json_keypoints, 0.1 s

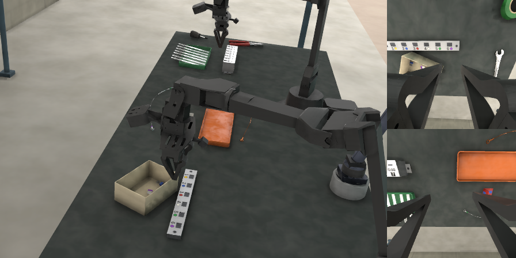R 387 -627 1007, -1 0 -100, 2 100 0, 66. L 481 257 991, 2 -4 -100, 15 99 -4, 29. Camera 450 1139 1579, 0 -88 -48, -99 -5 9
{"right": {"points": [388.6, -626.7, 1127.3, 386.2, -669.7, 1007.3, 388.2, -583.7, 1007.3]}, "left": {"points": [477.7, 262.7, 1111.3, 484.4, 281.8, 990.4, 476.8, 233.0, 992.4]}}

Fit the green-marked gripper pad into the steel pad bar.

{"left": {"points": [508.6, 240.1, 1091.4, 521.1, 254.3, 971.2, 510.7, 215.3, 972.3]}}
